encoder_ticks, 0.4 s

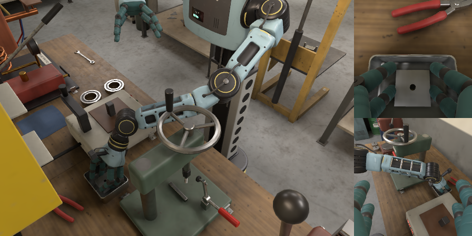R joints 69 54 -49 135 -98 57 -77, 417 -13 1243, 39 77 -51, 90 -43 5, 112, tips 19 -66 131, 19 66 131, -19 66 131, -19 -66 131. L joints 59 11 -63 44 -146 52 -52, 709 140 895, 56 1 -83, 2 -100 0, 44, tips 19 30 131, 19 -30 131, -19 -30 131, -19 30 131. Torso joints 784. Camera 838 644 1646, -47 -53 -71, -75 66 0
2829,2659,1485,3582,929,2701,1174,112,19,-66,131,19,66,131,-19,66,131,-19,-66,131,2720,2170,1326,2549,391,2645,1461,44,19,30,131,19,-30,131,-19,-30,131,-19,30,131,784

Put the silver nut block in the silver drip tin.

2830,2659,1485,3581,930,2701,1174,112,19,-66,131,19,66,131,-19,66,131,-19,-66,131,2721,2167,1326,2544,392,2643,1459,57,19,37,131,19,-37,131,-19,-15,126,-19,15,126,784
